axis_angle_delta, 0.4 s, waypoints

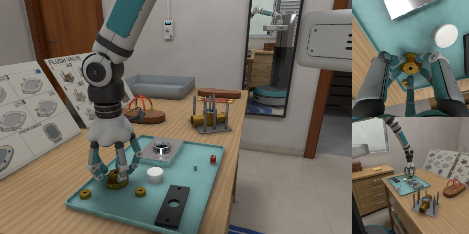R 475 406 40, 0 0 -100, -77 63 0, 47, tips 0 -30 147, 30 -10 147, 19 26 146, -19 26 146, -30 -10 146. Base. Camera -31 593 372, 75 -56 -35, -60 -80 -1

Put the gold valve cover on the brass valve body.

position: 0.0 -0.1 0.0; gripper: 3.4; thumb: 0.0 0.6 0.0; index: -0.8 0.3 0.0; middle: -0.5 -0.6 0.0; ring: 0.4 -0.5 0.0; little: 0.8 0.3 0.0
